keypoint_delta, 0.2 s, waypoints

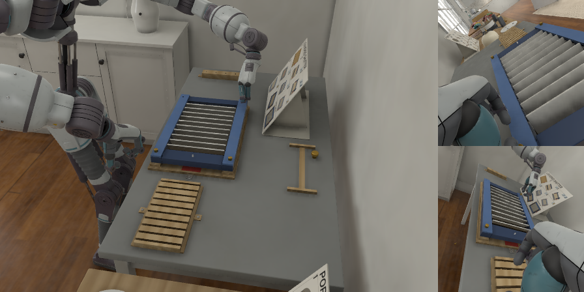R -271 745 933, 0 100 0, 61 0 79, 29, tips 24 24 134, 24 93 136, 9 55 93. L 114 853 1501, 0 100 0, 17 0 99, 12, tips 24 -35 134, 26 -81 135, 9 -54 92. Base. Camera 1736, 0 59 81, 100 0 0

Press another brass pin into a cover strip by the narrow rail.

R500500501496499496502499503t500500500i500501500m500500499 L500501501498499496500499504t500501500i500500500m500500500 B500500500
